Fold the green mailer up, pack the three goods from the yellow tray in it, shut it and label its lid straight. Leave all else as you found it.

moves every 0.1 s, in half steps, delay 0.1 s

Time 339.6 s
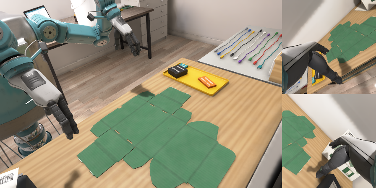C537 R442582333500600500576500435096t515488623i521606624m504606625e368555305 L476585442500600500424500565096t515512623i521394624m504394625e435588503

hold
B500503500
B501509499
B502518498
B503528498
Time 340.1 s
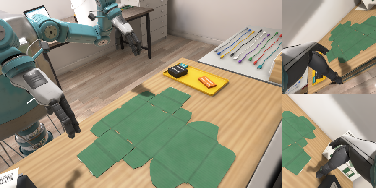C537 R444582335500600500576500435096t515488623i521606624m504606625e371555308 L479585444500600500424500565096t515512623i521394624m504394625e439588506

B504536497
B505544496
B505550495
B505556495
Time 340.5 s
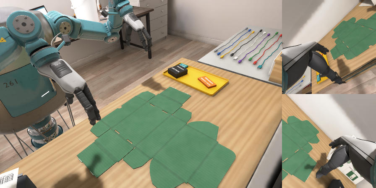C537 R457582347500600500575500434096t515488623i521606624m504606625e383555321 L493585456500600500425500566096t515512623i521394624m504394625e453588518

B506560495
B507564494
B507566494
B507567494
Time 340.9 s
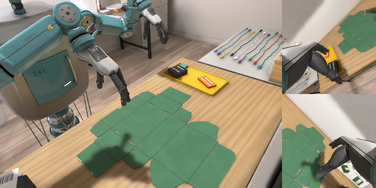C537 R477582365500600500574500433096t515488623i521606624m504606625e402555340 L514585473500600500426500567096t515512623i521394624m504394625e476588535

B507567494
B507565494
B507562494
B506559495
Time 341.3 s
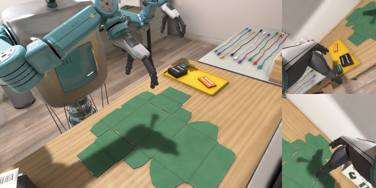C537 R497582382500600500573500431096t515488623i521606624m504606625e422555358 L537585490500600500427500569096t515512623i521394624m504394625e499588552

B506554495
B505547496
B504540497
B503532497
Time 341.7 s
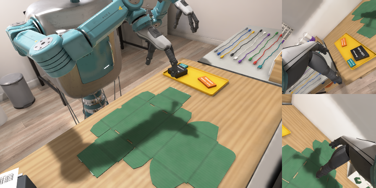C537 R513582395500600500572500430096t515488623i521606624m504606625e437555372 L554585502500600500428500570096t515512623i521394624m504394625e517588565

B503524497
B502515498
B501507500
hold
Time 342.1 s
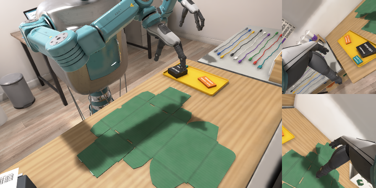C537 R518582400500600500571500430096t515488623i521606624m504606625e442555377 L560585506500600500429500570096t515512623i521394624m504394625e523588570

hold
hold
hold
hold
R500490500e502504504 L500492500e500494498
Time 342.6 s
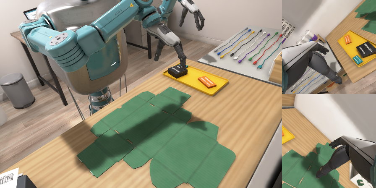C537 R518582399500600500572500430096t515488623i521606624m504606625e442555377 L559585506500600500428500570096t515512623i521394624m504394625e523588570

R498476502e503504512 L498476502e500482498
R498460502e503494518 L498462502e498466500
R498450502e502484522 L498450502e500454502
R500442500498500500500e502476524 L500442500e504444502
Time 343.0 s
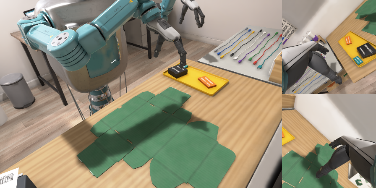C537 R518575400500600500572500430096t515488623i521606624m504606625e443554380 L559579506500600500428500570096t515512623i521394624m504394625e523581569

R500448500e500474522 L500446500e502446504
R500458500e499474518 L500456500e496454504
R500458500e499474518 L500458500e496456504
R502458498e499474518 L500458498e496456504
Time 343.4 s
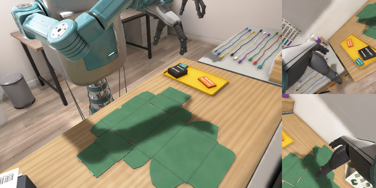C537 R517564400500600499572500430096t515488623i521606624m504606625e443548385 L559568506500600500428500570096t515512623i521394624m504394625e523570570

R502460500e499476520 L502458498e498454504
R502464500e499480520 L502462500e496458502
R500476498e499488520 L502474500e492470501
R500492498500500500500e501504516 L500490498
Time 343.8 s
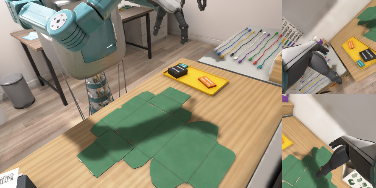C537 R518556400500600499572500430096t515488623i521606624m504606625e443543389 L559560506500600500428500570096t515512623i521394624m504394625e522561570

Re503510510
hold
hold
hold
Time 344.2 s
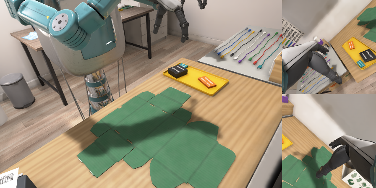C537 R518556399500600500572500430096t515488623i521606624m504606625e443545391 L559559506500600500428500570096t515512623i521394624m504394625e522561570

R479516480500494498500t500502501i500498501m500497500e468508468 L487516463498506498500t500498501i500502501m500503500
R459536459498488496500t500508501i500492501m500492500e434514437 L475534426494512498500t500492501i500508501m500508500
R448548446496486494500t500511501i500489501m500488500e417520430 L469542407494514498500t500489501i500511501m500512500
R448546448498486494500t500512500i500487500m500488500e418528444 L469542409494514496500t500488500i500513500m500512500
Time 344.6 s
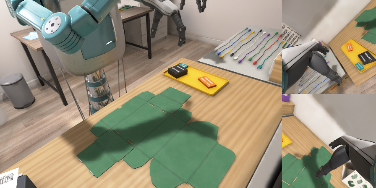C537 R512561394502600498575497434092t515493624i521600626m504601625e432547381 L556564496501600498432502574092t515507624i521400626m504399625e524560569

R449546452498486494500t500512500i500489500m500488500e419536456 L470542412492514495500t500488500i500511500m500512500e520496477
R450546450496486494500t500512500i500489500m500488500 L471542410492514497500t500488500i500511500m500512500e525506464
R450546448496486496500t500514500i500488500m500488500 L471540408492514497500t500486500i500512500m500512500e524524450
R450544448498486496500t500513500i500489500m500488500e417540480 L471540408492514495500t500487500i500512500m500512500e517542437
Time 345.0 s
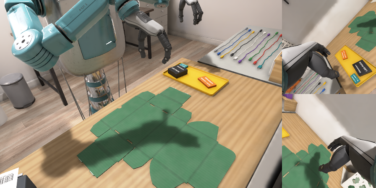C537 R502571383507600496582492443063t515508624i521585626m504586625e414555372 L550573477503600494440507580063t515492624i521415626m504414625e529561562

R450544450498486494500t500511500i500488500m500488500 L471542410492514495500t500489500i500512500m500512500
R450546450496488494500t500509500i500488500m500488500 L471542410492516495500t500491500i500512500m500512500
R450546450496488494500t500509500i500487500m500488500 L469542409492516495500t500491500i500512500m500512500
R450546450498486494500t500509500i500489500m500489500 L468542411494514498500t500491500m500511500
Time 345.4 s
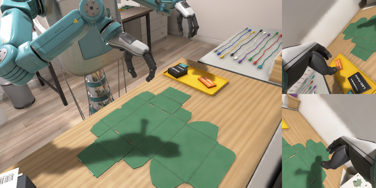C537 R491580372512599495586487451035t515521624i521570626m504571625e395562370 L543582457505599489450512586034t515479624i521430626m504429625e530572546

R450546448498486496500t500510500i500494500m500495500 L470542412494514498500t500490500i500506500m500505500
R450546448496486496500t500499500m500499500 L470542412492514495500t500501500i500502500m500501500
R450546450496486494500t501508498i500492498m500496499 L470542412492514495500t501492498i500509498m500504499
R450546450496486494500t500501500i500499500m500498500 L470542412492514495500t500499500i500502500m500502500
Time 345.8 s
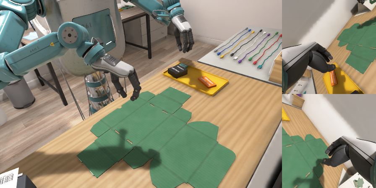C537 R480590361516599494591483461020t515528624i521562626m504564626e377562370 L537591438506599484459517590020t515472624i521437626m504436625e527580531

R450546448496486494500t500505499i500497499m500498499 L470542412492514495500t500494499i500503499m500502499
R450546448498486494500t501512496i499494497m500496498 L470542412494514498500t501487496i499507497m500504498
R450546450498486494500t500499500i500501500m500499500 L472542412494514498500t499500500i500499500m500501500
R453542454496488494500t500504499i500498500m500498500 L474538418492512495500t500496499i500502500m500502500
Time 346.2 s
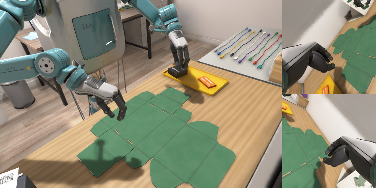C537 R470600351521598494593478471005t516537622i521555623m504560624e364560372 L530600418506598479469521593005t516462622i521445623m504440624e522585517

R470526470t500507498i500496499m500497499 L484524449494508498500t500493498i500504499m500503499
Rt501511497i500493498 L495508482t500504502i500496501m500498501
Rt499494502i500506501m500503501
hold
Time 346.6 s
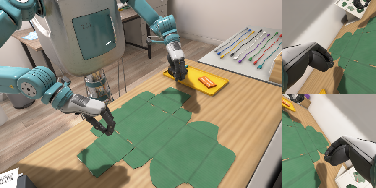C537 R464605345524597494594476475000t516542621i521553623m504557623e361559373 L527604409507597476474525593005t516462623i521443624m504441624e520586512

R504504496t499491503i500507502 L504504498
R524526480 L522526478
R545550461 L541550457
R556566454 L548566445
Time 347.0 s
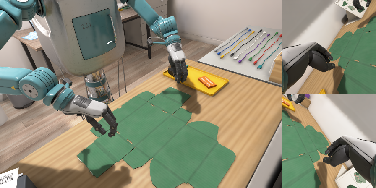C537 R468608343523597494594476475014t515532624i521561625m504561625e368563372 L530608406506597476474525593014t515467625i521439625m504439625e519586509

R551570458 L544570449
R536580473 L529578464
R523584488 L514584479
R510572497 L505572490
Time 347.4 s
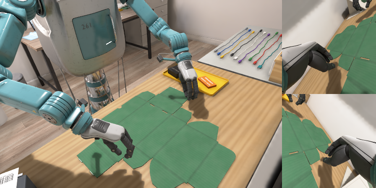C537 R477624335523597495594476475014t515532624i521561625m504561625e381571374 L538624397506597477474524594014t515467625i521439625m504439625e516586501

R502550498 L502550498
R498526498 L500524502
Re502496498
R500500500 L500500500
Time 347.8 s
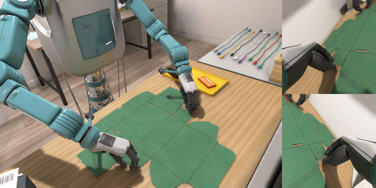C537 R478633335524597494594476475014t515532624i521561625m504561625e384573376 L538633396506597476474525593014t515467625i521439625m504439625e515587501

hold
hold
R500502500
R500506500
hold
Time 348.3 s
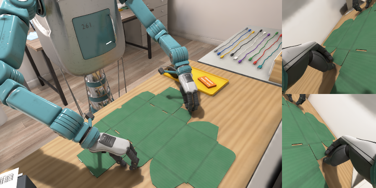C537 R478633335524597494594476475014t515532624i521561625m504561625e384573375 L538633396506597476474525593014t515467625i521439625m504439625e514587501

hold
R504504504 L496502494
R509504509 L491502489
R513502513t501499500 L489500487
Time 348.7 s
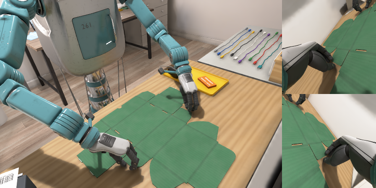C537 R478633335523597494594476475014t514533624i521561625m504561625e384573376 L538633396506597476474525593014t515467625i521439625m504439625e514587500

R511502513 L491500489
R507502509
R504500504 L496498496
R504494504502498498500t504500501 L498492498t502499499
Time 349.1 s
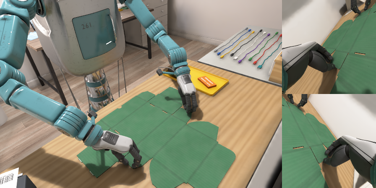C537 R480633337523597494594476475015t512532624i521561625m504561625e385573376 L536633394507597476474525593015t514469625i521439625m504439625e513587499

R504484504 L498484498498500502500
R504478504502500496500t505502500 L496478496t503497499
R506474506502500496500t505503500 L494474494496502502500
R511466513504498494500t506504499 L489466487494502504500t504496499
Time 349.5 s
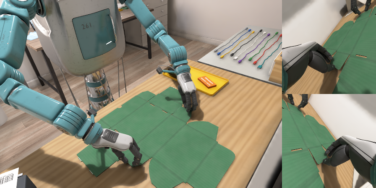C537 R480630337525597495594475476018t513529625i521561625m504561625e383572375 L536630394506597476474525593017t512470624i521439625m504439625e514587499

R519458519506498494500t506505499 L481458483494502506500t505495499
R528458528507498492500t507507499 L472458474492502505500t507494499
R534466535507498492500t508508499 L466466467492502505500t508493499
R539480539507498492500t510509498 L463480461493502508500t509492499
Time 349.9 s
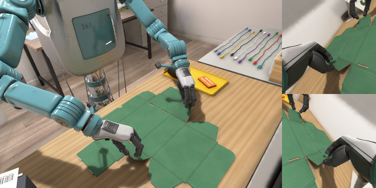C537 R484621341529596498593472476019t511528625i521561625m504561625e383570374 L532621390503596471475529592018t510471624i521439625m504439625e514586497

R543498543506498494500t511509498 L461498457496502506500t510492499
R543522541t510509498 L463520457498500504500
R541536537502500500500 L469534462502498502500t503499501
R534540533502500502500t498498501 L470540468t498503502
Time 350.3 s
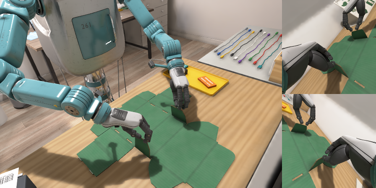C537 R492620349531595501592470476007t523539622i521561625m504561625e388573376 L524620382499595468475530592006t523460622i521439625m504439625e509586490

R532536530t497497501 L470538470502500500500t497505502
R526540526500500502500t496496501 L474540474502500500500t496505501
R520542522t496496501 L480542478502500500500t497505501
R511528513500500502500t496496501 L489528489t497504501
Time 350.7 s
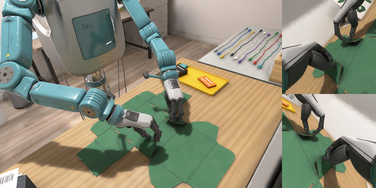C537 R498629355529596502593472476010t519536623i521561625m504561625e394577379 L518629376499596471474528592012t518465624i521439625m504439625e503585483

R504510504t496496501 L496510496t498503500
Rt497496501 L500504500t498503500
Rt497496501 Lt498503500
Rt497495501
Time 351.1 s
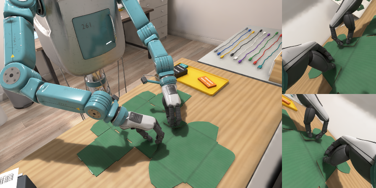C537 R499631357529596502593472476012t516534624i521561625m504561625e395578380 L517631375499596471474528592014t516467624i521439625m504439625e502584482

hold
R498496498 L504496502
R494460494t498495501 L508460507
R487422491 L509422515
R460416497t500499500 L501416538e533506539
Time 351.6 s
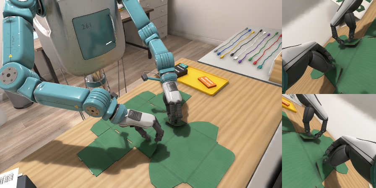C537 R498623355529596502593472476017t513529625i521561625m504561625e392575378 L518622376499596471474528592016t514469625i521439625m504439625e505585485

R433438509498502502500t501502500 L491438566502500498500t500499500
R414472520498502504500t502503499e409478489 L482472587504500496500t501499500
R404498527498502504500 L475498596504500496500
R400512529498502504500 L473512600504500498500t501499500
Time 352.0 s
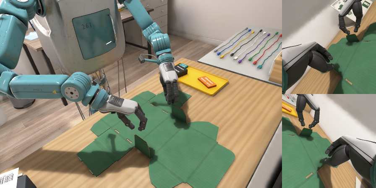C537 R481615359527596499593473475015t515532624i521561625m504561625e374571375 L515615393502596472475527593015t515469625i521439625m504439626e509591500

R398512529496500504500 L472514602504500498500
R400512529496500502500 L472514602504500496500
R399514531498502504500 L472514602504500496500
R400516529498502504500 L471516600504500496500
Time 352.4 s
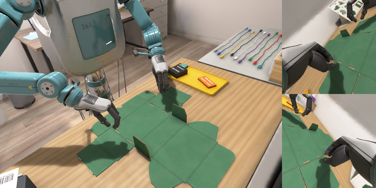C537 R459618365525597496593475475014t515532624i521561625m504561625e353564379 L510617415504597474475526593014t515468625i521439625m504439626e508596520

R406522527498502504500 L473524596504500496500
R432550523 L477552570
R461574517498500502500 L485576541
R483570509 L493570516
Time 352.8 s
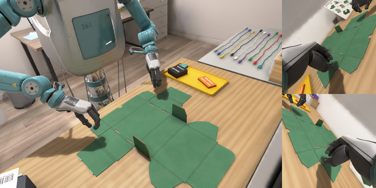C537 R444627370524597494594475474014t515532624i521561625m504561625e343560384 L505627430506597476476525594014t515468625i521439625m504439626e504598536

R494546504 L498546504
R500522500 L498520500
R500508500
hold
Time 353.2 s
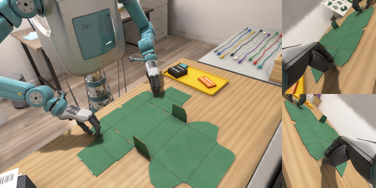C537 R443633370524597493594476475014t515533624i521561625m504561625e343564385 L504633430506597476476525594014t515468625i521439625m504439626e502598537

Rt500500501
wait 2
R504502504 L496500496
R507502509t500499500 L491500491
R511502513 L489502491
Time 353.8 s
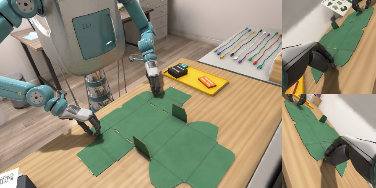C537 R444633371523597493594476475013t514533625i521561625m504561625e343564386 L504633430506597476476525594014t515468625i521439625m504439626e501599536

R511502513 L489500491
Rt501498500 L492500495
R504500504 L494498498
R502494504502500498500t504499500 L496492498
